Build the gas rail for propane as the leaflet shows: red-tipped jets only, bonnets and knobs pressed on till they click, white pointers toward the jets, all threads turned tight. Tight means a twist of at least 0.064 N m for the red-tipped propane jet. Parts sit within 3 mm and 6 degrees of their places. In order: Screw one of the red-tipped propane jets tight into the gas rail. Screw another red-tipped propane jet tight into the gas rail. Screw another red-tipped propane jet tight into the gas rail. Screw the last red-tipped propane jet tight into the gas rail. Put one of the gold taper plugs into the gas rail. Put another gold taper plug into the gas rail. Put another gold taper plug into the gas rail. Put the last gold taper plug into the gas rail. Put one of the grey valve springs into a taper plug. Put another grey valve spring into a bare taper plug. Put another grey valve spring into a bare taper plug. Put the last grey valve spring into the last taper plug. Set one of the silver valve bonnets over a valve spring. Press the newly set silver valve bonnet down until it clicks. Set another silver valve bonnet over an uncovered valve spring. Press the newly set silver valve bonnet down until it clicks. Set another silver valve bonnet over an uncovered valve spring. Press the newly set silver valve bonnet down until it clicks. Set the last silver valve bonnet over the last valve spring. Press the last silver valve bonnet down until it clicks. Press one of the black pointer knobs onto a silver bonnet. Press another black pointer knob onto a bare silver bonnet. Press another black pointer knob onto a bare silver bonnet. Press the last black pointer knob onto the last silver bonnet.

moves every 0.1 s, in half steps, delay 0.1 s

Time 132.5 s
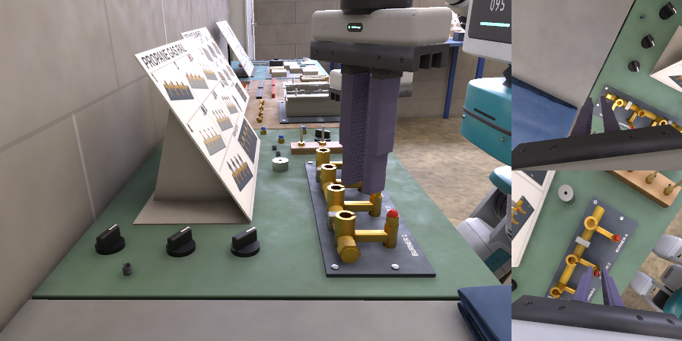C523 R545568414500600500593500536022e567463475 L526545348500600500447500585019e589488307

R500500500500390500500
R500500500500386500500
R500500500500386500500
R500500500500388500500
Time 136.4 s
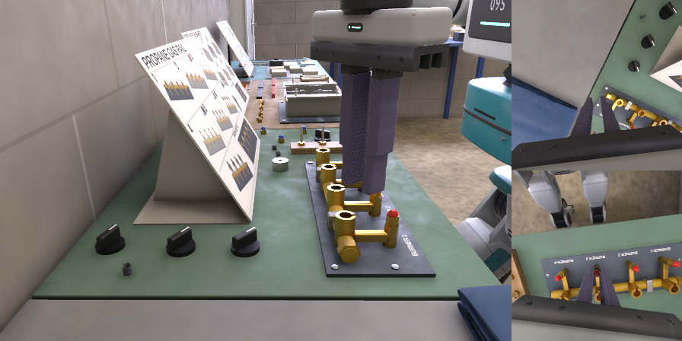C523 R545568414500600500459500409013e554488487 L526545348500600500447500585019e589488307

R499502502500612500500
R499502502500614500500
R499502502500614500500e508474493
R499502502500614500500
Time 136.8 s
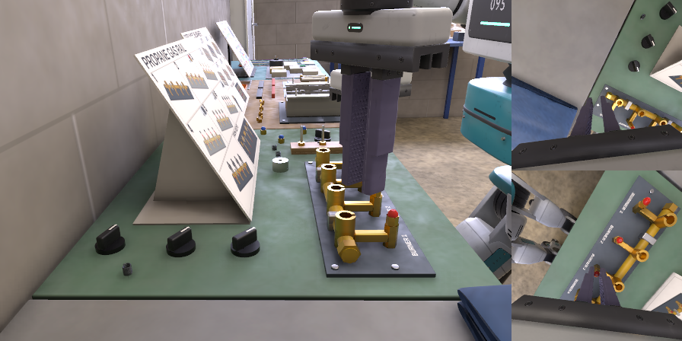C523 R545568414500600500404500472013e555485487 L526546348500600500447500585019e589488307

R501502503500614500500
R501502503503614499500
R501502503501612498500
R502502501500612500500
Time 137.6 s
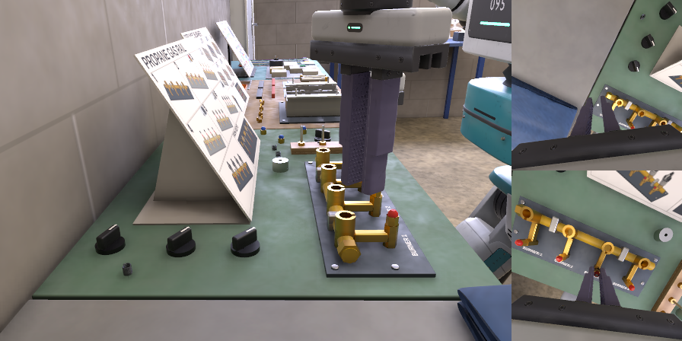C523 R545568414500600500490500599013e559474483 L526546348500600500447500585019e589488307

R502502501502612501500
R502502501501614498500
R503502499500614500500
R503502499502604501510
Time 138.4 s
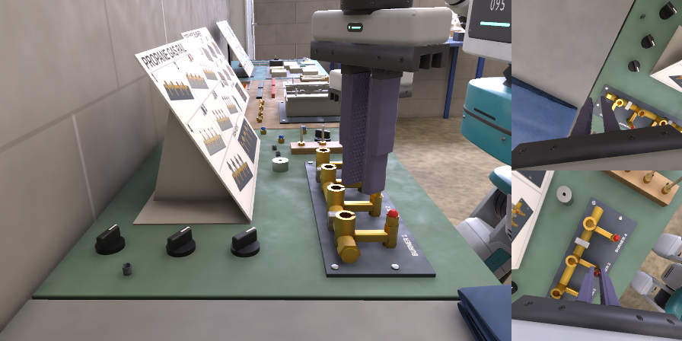C523 R545568414500600500596500529014e567464475 L526546348500600500447500585019e589488307

R500498500
R500498500500492500500
R500500500500452500500
R500500500500408500500
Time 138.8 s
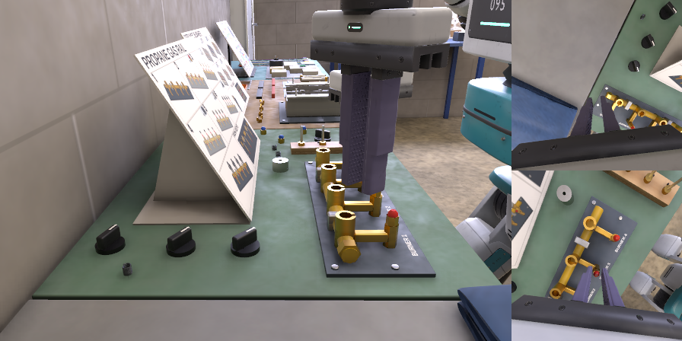C523 R545568414501600500595499531022e567464475 L526545348500600500447500585019e589488307

R499500502500390500500
R498500499498386499500
R498500499498386499500
R500500500499388502500
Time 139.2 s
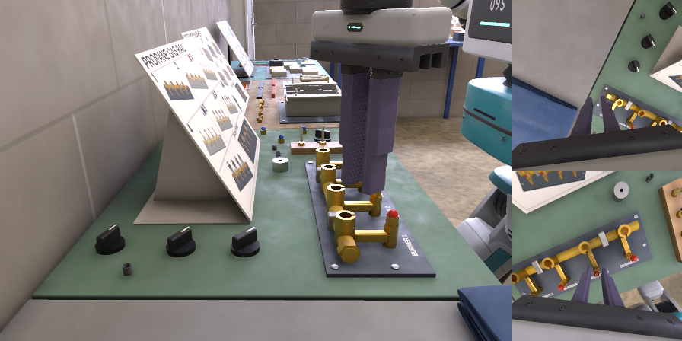C523 R545568414501600500536500593022e561472481 L526546348500600500447500585019e589488307

R500500500499388502500
R500500500500386500500
R500500500500386500500
R500500500500388500500
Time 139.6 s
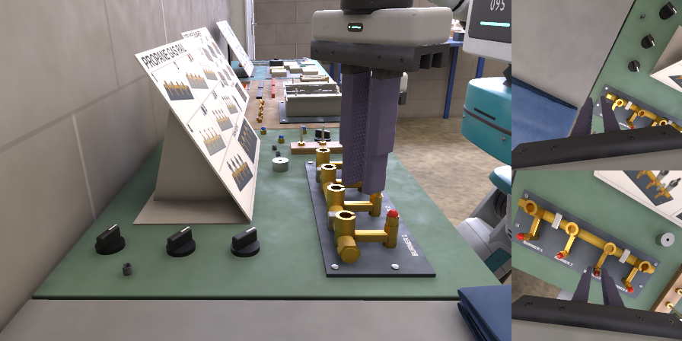C523 R545568414500600500461500592022e558476484 L526545348500600500447500585019e589488307

R500500500500388500500e492520507
R500500500500386500500
R500500500500386500500
R500502500501386498500
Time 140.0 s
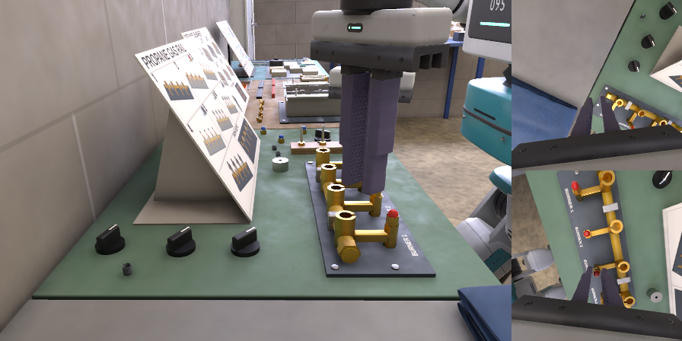C523 R545568414500600500405500530022e556481486 L526546348500600500447500585019e589488307

R500500500501386498500
R500500500500388500500
R500500500500388500500e496512503
R500500500498386499500
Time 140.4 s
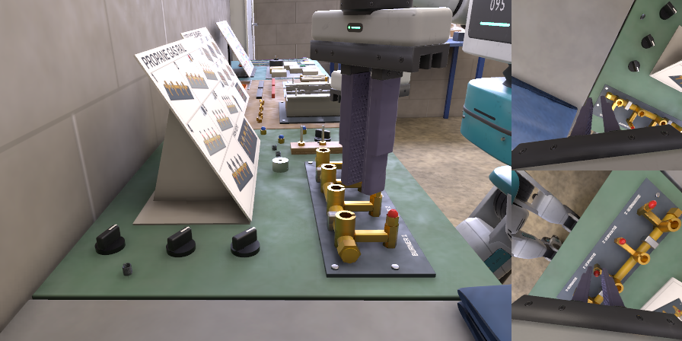C523 R545568414500600500422500437022e554487487 L526546348500600500447500585019e589488307

R500502500500386500500
R500502500500386500500
R501500498500386500500
R500500500500388500500
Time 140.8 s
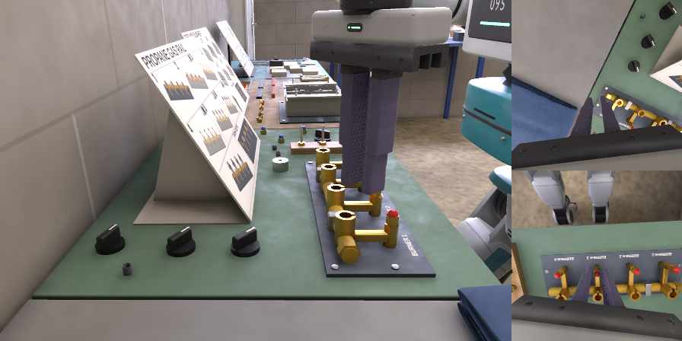C523 R545568414500600500488500401022e554490488 L526546348500600500447500585019e589488307

R500500500500388500500
R500500500500394500500
R500500500500434500500e500500500
R500500500500478500478
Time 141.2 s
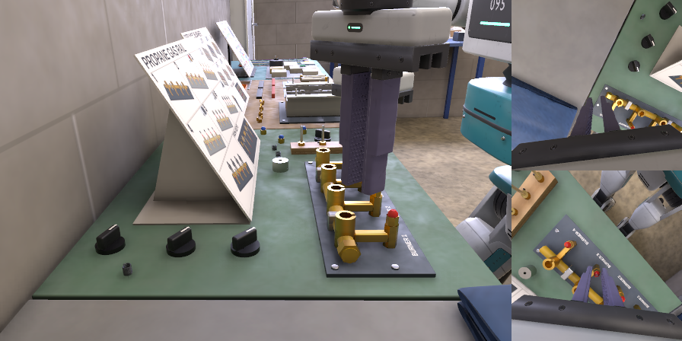C523 R545568414501600500566499425022e553494488 L526546348500600500447500585019e589488307

hold
R500500500
hold
hold
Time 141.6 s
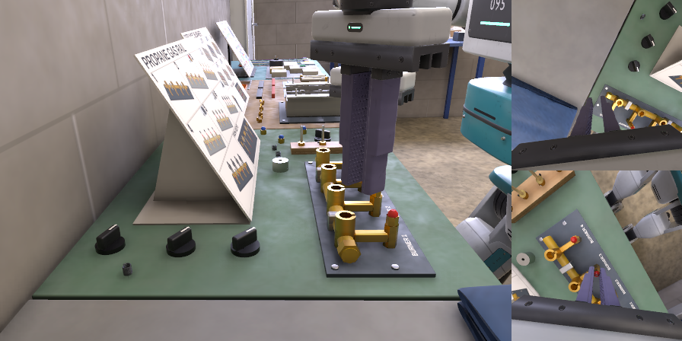C523 R545568414501600500573499432013e553493488 L526546348500600500447500585019e589487307

hold
R500500500502548501500
R500500500502598501500
R500500500500612500500
R500500500500612500500
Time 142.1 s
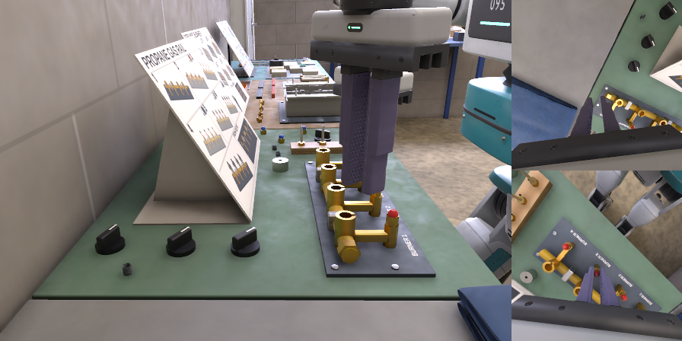C523 R545568414500600500534500406013e553491488 L526546348500600500447500585019e589487307

R500500500500614500500
R500500500500614500500e505480496
R500500500500614500500
R500500500500614500500
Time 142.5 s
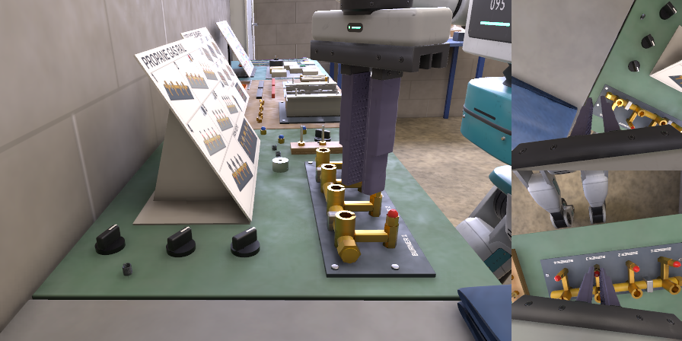C523 R545568414500600500459500409013e554489487 L526546348500600500447500585019e589488307

R499500502500612500500
R499500502500612500500
R499500502500614500500e507478492
R500500500500614500500
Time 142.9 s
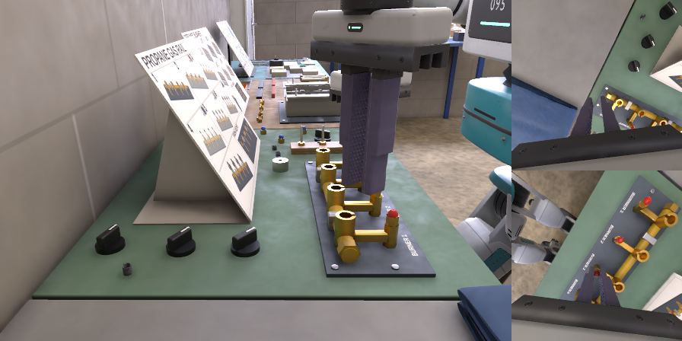C523 R545569414500600500404500472013e555485487 L526546348500600500447500585019e589488307

R502500501501614498500
R502500501501614498500
R502500501500614500500e511472488
R502500501500614500500
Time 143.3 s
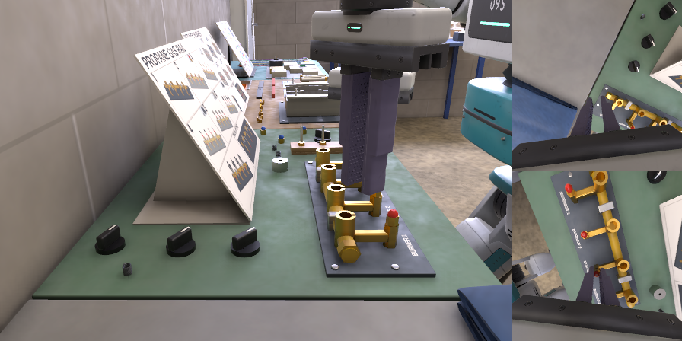C523 R545569414500600500417500556013e556481485 L526546348500600500447500585019e589488307

R502500501501612498500
R502500501501612498500
R502500501502614501500
R502500501502614501500
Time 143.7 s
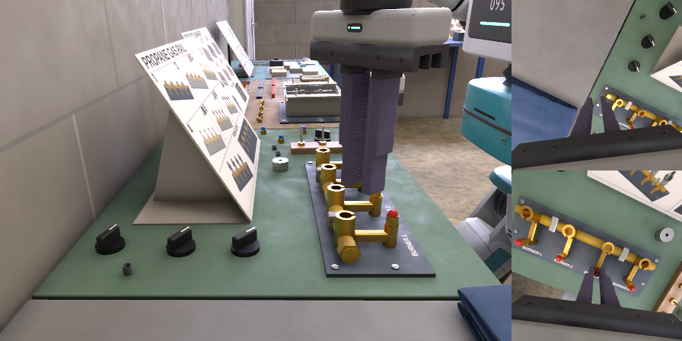C523 R545569414500600500500500600013e560473482 L526546348500600500447500585019e589488307

R502500501501612498500e519470481
R502500501501612498500
R502500501502614501500
R502500501502606501510
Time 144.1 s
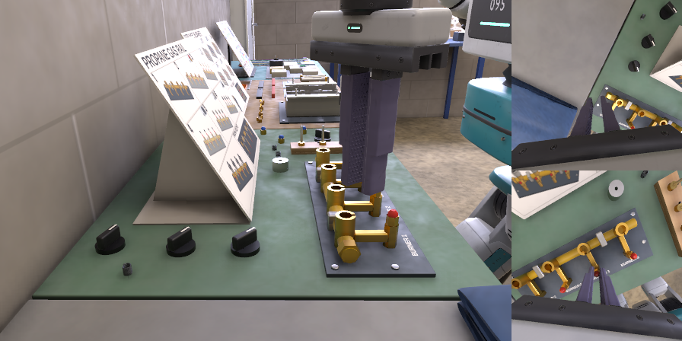C523 R545569414500600500569500572013e563468479 L526546348500600500447500585019e589488307

R502500501501564498509
R500500500501522498500
hold
R500500500500492500500
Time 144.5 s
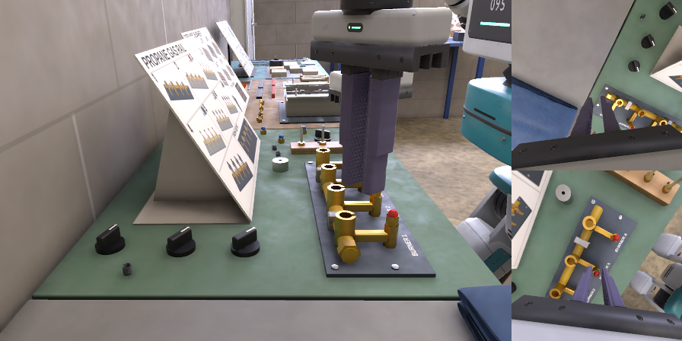C523 R545569414501600500596499529023e566465476 L526546348500600500447500585019e589488307

R500500500499450502500
R500500500499408502500
R500500500500390500500
R500500500500386500500
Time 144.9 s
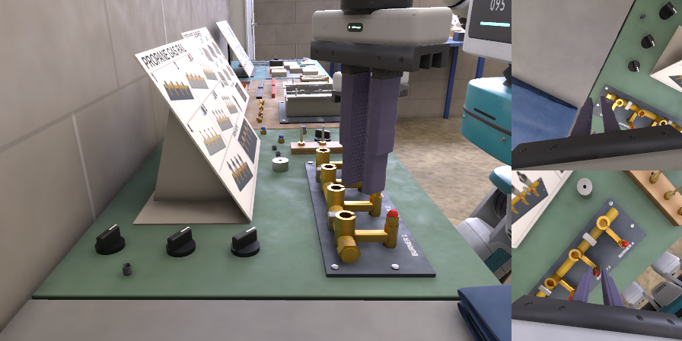C523 R545569414500600500572500569022e563469479 L526545348500600500447500585019e589488307

R498500499500386500500
R500500500500386500500
R498500499500388500500
R500500500500388500500
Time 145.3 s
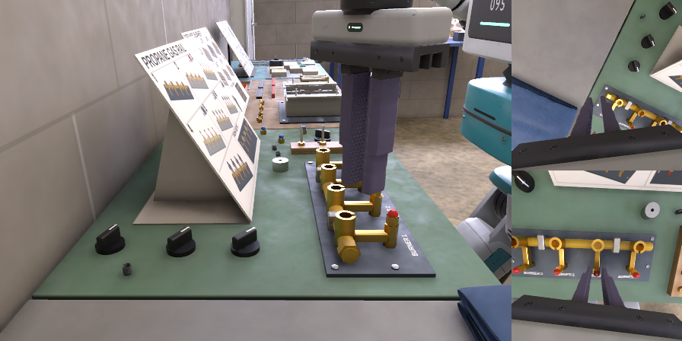C523 R545569414501600500504500600022e560474482 L526546348500600500447500585019e589488307

R500500500500386500500
R500500500500386500500e491520509
R500500500498388499500
R500500500498388499500
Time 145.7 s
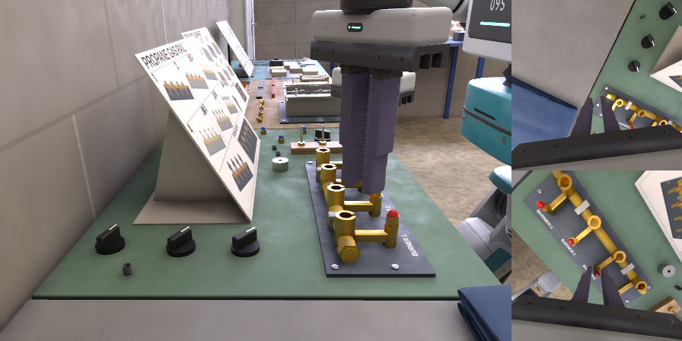C523 R545569414500600500426500567022e557480485 L526545348500600500447500585019e589488307

R500502500500386500500
R500502500500386500500
R500500500500386500500
R500500500500386500500e496514503
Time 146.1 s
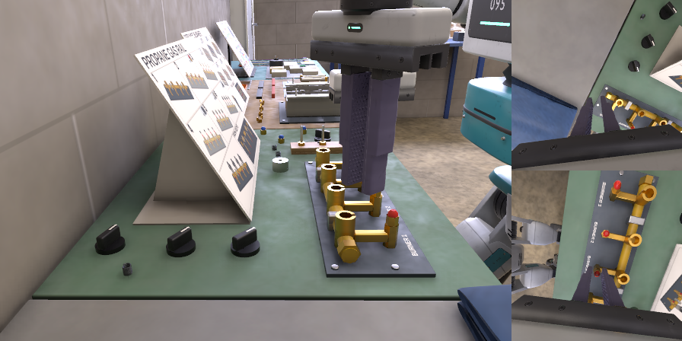C523 R545569414500600500401501486022e555485486 L526546348500600500447500585019e589487307

R500500500500388500500
R500500500500388500500
R500500500500386500500
R500500500500386500500
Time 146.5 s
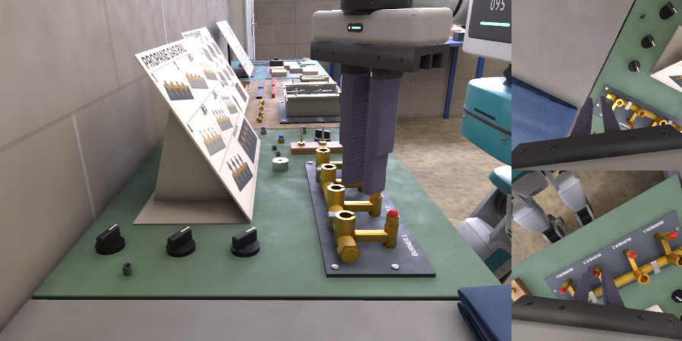C523 R545569414500600500446500416022e554489487 L526546348500600500447500585019e589488307

R500500500500386500500
R500500500500386500500
R500500500500388500500e498508499
R500500500500396500500
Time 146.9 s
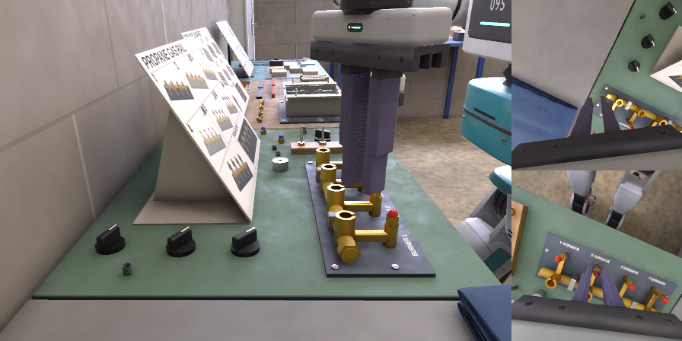C523 R545569414500600500531500405022e553493488 L526546348500600500447500585019e589488307

R500500500500434500500
R500500500500478500478
hold
hold
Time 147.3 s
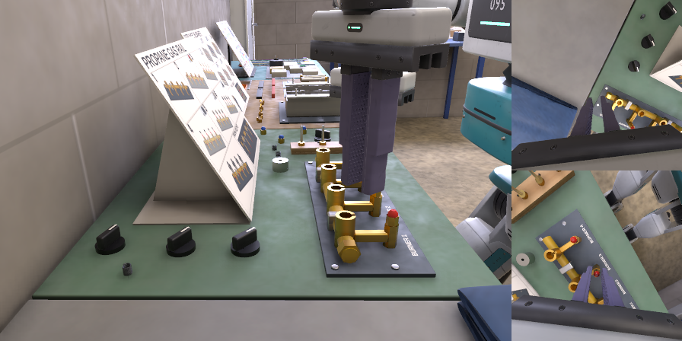C523 R545569414500600500573499432022e553494488 L526546348500600500447500585019e589487307

hold
hold
hold
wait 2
R500502500500544500500
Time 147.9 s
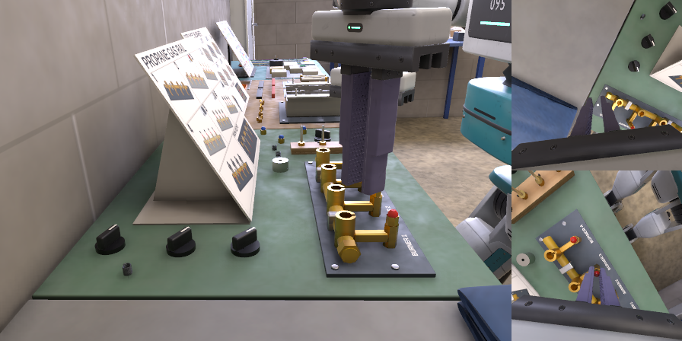C523 R545569414500600500573500431013e553493488 L526546348500600500447500585019e589487307

R500502500500590500500
R500502500500604500500
R500502500500606500500e504482497
R500502500500606500500
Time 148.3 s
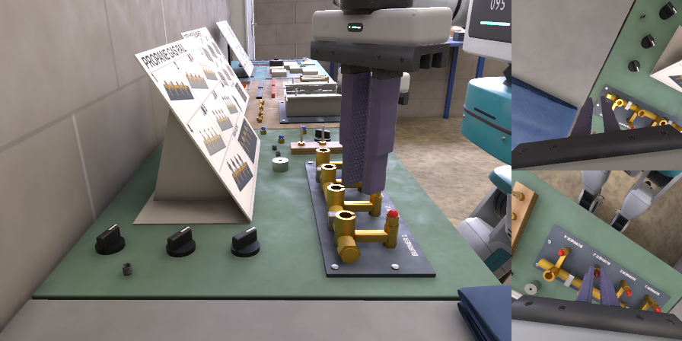C523 R545569414500600500527500404013e553492488 L526546348500600500447500585019e589487307

R500502500500606500500
R500502500501606498500
R500502500501606498500
R500502500500606500500
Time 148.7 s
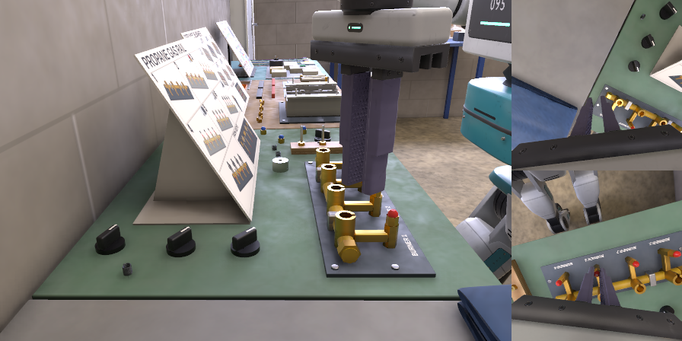C523 R545569414501600500440500420013e554488487 L526546348500600500447500585019e589488307

R499502502500606500500
R499502502500604500500e506480494
R499502502502604501500
R500502500500606500500
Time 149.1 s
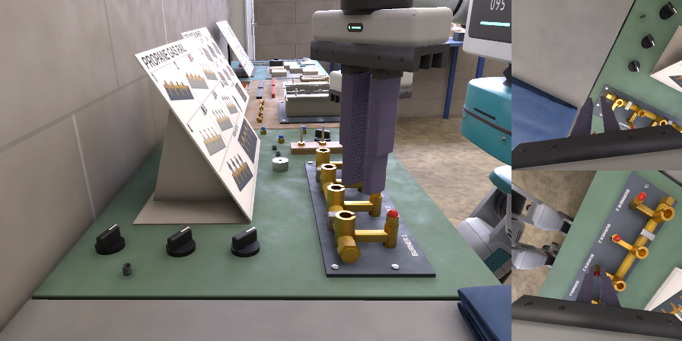C523 R545569414500600500402500478013e555485487 L526546348500600500447500585019e589488307

R502502501500606500500
R502502501500606500500
R502502501501606498500e510474490
R502502501501606498500
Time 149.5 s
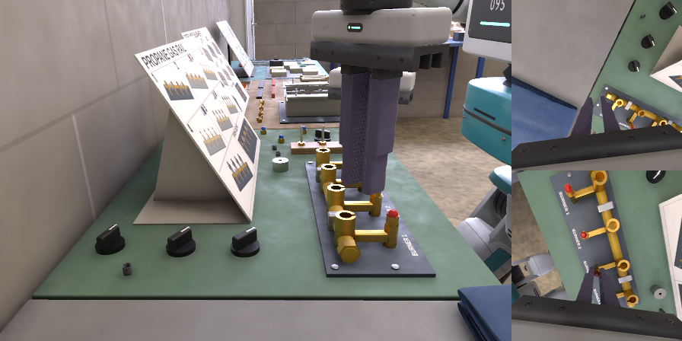C523 R545569414500600500417500556013e556481486 L526546348500600500447500585019e589488307

R502502501502606501500
R502502501502606501500
R502502501501598498500
R502502501501560498500
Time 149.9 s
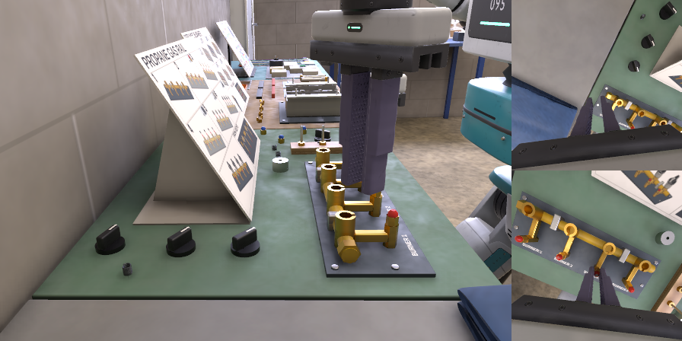C523 R545569414500600500484500599013e559475483 L526546348500600500447500585019e589487307

R502502501500520500500
hold
hold
R502502501500512500500
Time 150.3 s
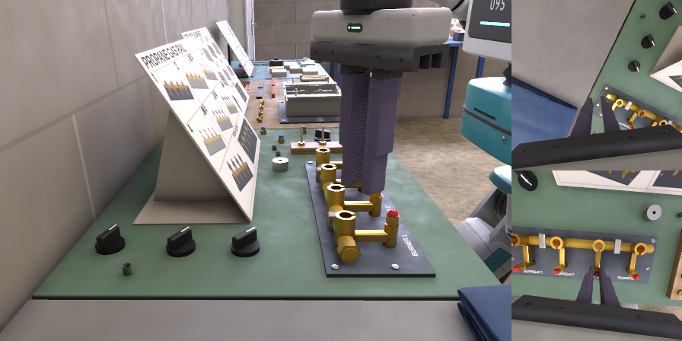C523 R545569414500600500511500599013e560474482 L526546348500600500447500585019e589488307

R502502501501524498500
R502502501501528498500
R502502501500528500500
R502502501500528500500
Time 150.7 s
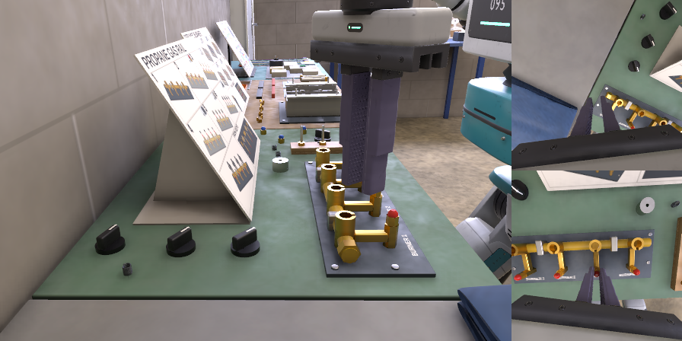C523 R545569414500600500526500597013e560473482 L526546348500600500447500585019e589488307

R502502501500528500500
R502502501500528500500
R502502501501528498500
R502502501501522498500
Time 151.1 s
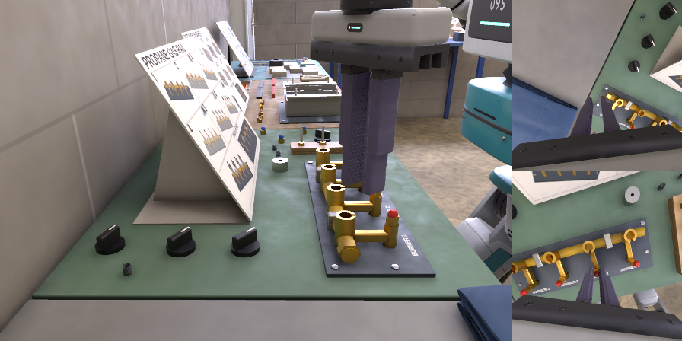C523 R545569414500600500548500588013e561471481 L526546348500600500447500585019e589488307

R500500500500496500500
hold
hold
hold
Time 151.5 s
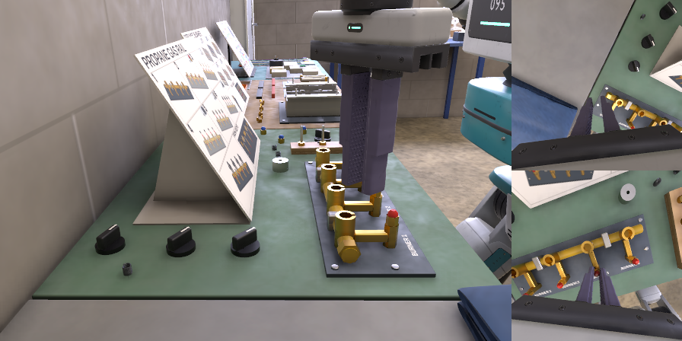C523 R545569414500600500549500587013e561471481 L526546348500600500447500585019e589488307

hold
R500500500500500500510
hold
hold
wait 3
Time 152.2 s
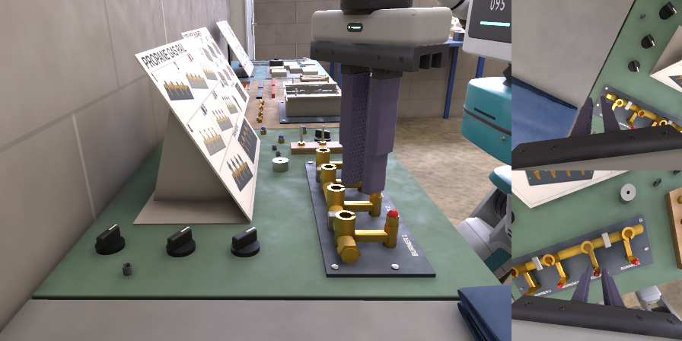C523 R545569414500600500549500587023e561471481 L526546348500600500447500585019e589488307

R500498500 L501500503
R500480500 L504502518500496500500
R499460506 L510504540501492498500
R495456538 L517506566501486498500
R491460575 L522508589501482498500
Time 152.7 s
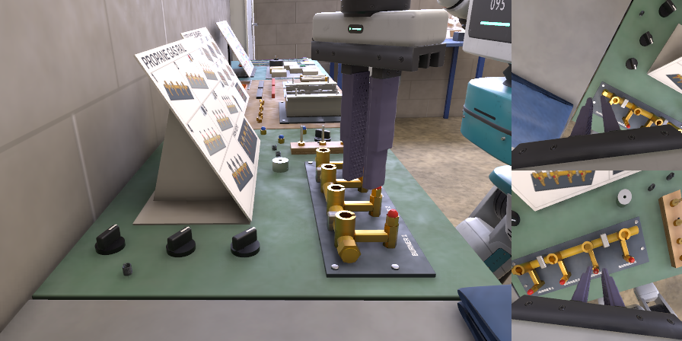C523 R545563415500600500549500587023e562469482 L528546354501600500443500582019e587487308

R487470600 L526510603501478498500e464478528
R488480611500500500496 L528512608504476497500e460474535
R488484616 L528512608504478497500e455480542
R487486618 L528512608504478497500e454478548
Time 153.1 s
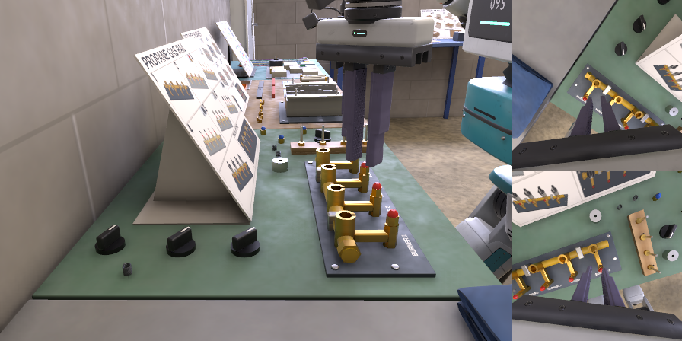C523 R542557441500600499549501587023e566463508 L535549380502600502429500570019e577482317

R485486617 L527510610504476497500
R486486615 L529510611504476497500
R488486616 L529512611504476497500e452480567
R488486616 L529510611505476498500e458476573
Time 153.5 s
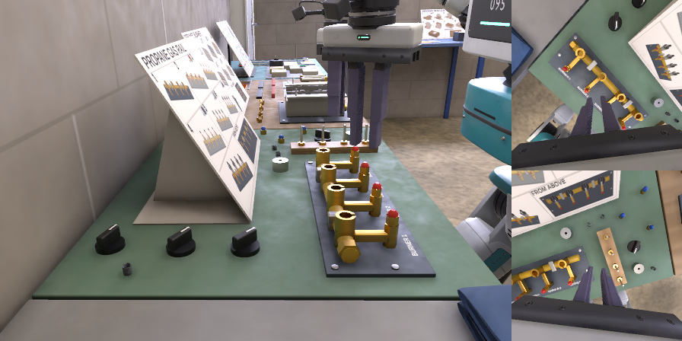C523 R540554464500600499549501587019e572463525 L541551401503600503419500558019e568478328

R487486618 L527510610505478498500
R488484616e552516571 L527510610505478498500
R486484615e551530570 L527512610504476500500
R485484617e548544567 L528510608504476500500
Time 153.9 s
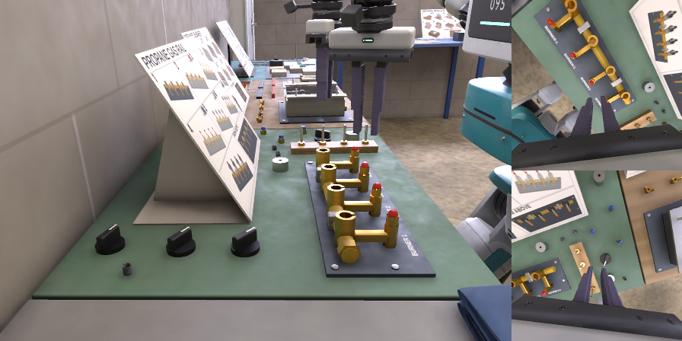C523 R537550490500600499549501587019e584467544 L548554426503600506410500543019e559474346

R487486618 L527510610505476498500
R486486615e544544549 L527510610504476497500e485494599
R487488604e535540537 L528510608504478500500e493492601
R488490589 L528510608504478500500e500498598
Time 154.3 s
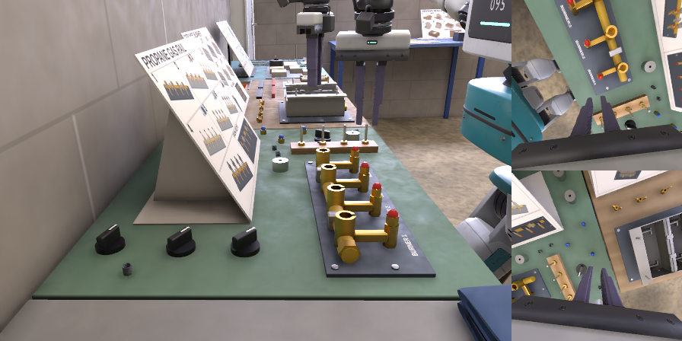C523 R535547515500600498549501587019e596477558 L554556450503600509403500525019e555472368

R491490563 L525510597504480500500e504502589
R494494540 L519508583504482500500e508504575
R497498519 L513506559504488500500e508504552
L510504537503492499500
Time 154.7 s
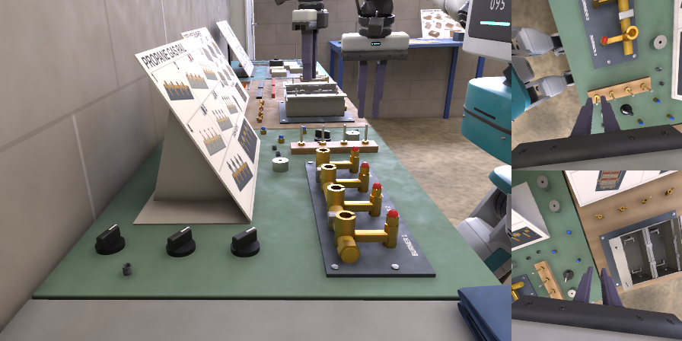C523 R534546528500600499549501587019e601481562 L560558470501599511401500511019e556472389

R498498499 L504500518502496501500
hold
hold
hold
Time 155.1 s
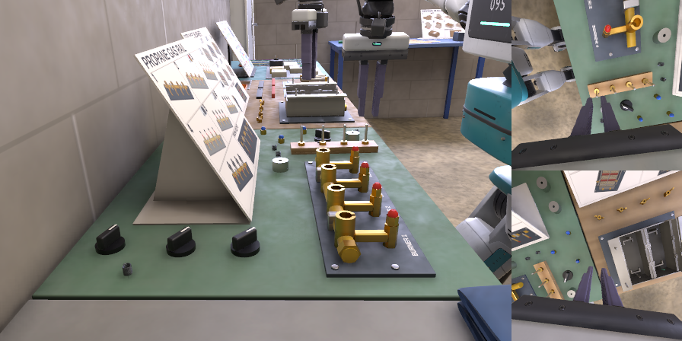C523 R534546528500600499549501587019e601481562 L561558474501599512400500509019e557472393

hold
L497524501
L497544501
L499546502
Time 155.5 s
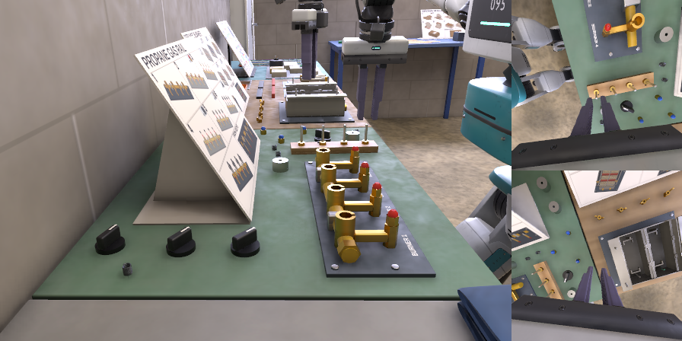C523 R534546528500600499549501587019e601481562 L561562474501599512400500509019e557473393

L500538500
L500526500
L500516500
hold
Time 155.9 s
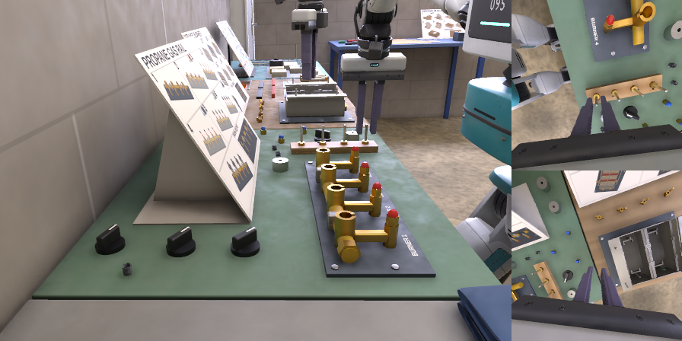C523 R534546528500600499549501587019e601481562 L561569474501599512400500509019e555477395

L500502500
L500500500500500500481
hold
hold
hold
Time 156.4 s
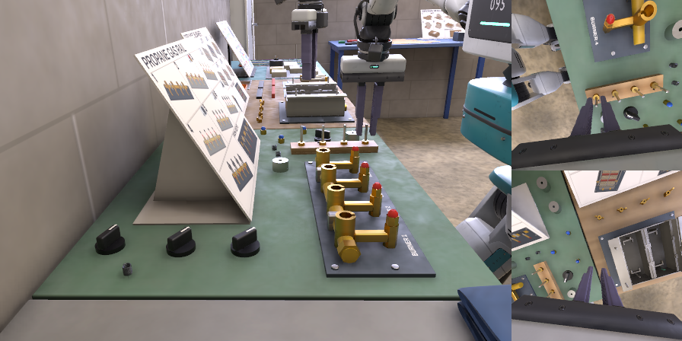C523 R534546528500600499549501587019e601481562 L560570474501599512400500509019e555478395

hold
hold
hold
hold
L500476500500502500500e505484496
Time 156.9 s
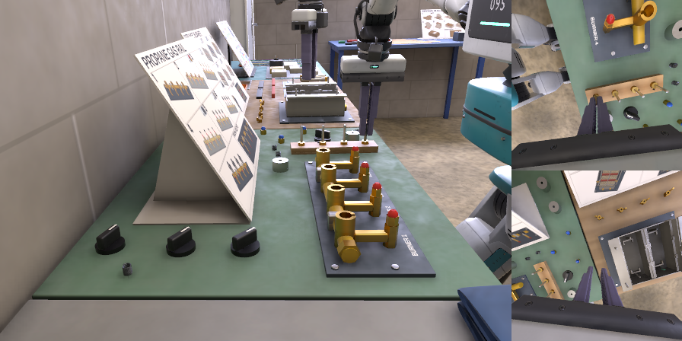C523 R534546528500600499549501587019e601481562 L560570474501599512400500509005e555478395

L499452497500510500500e506476485
L493430478500532500500e499480463
L483420455500556500500e493488442
L471438423500570500500e487500418
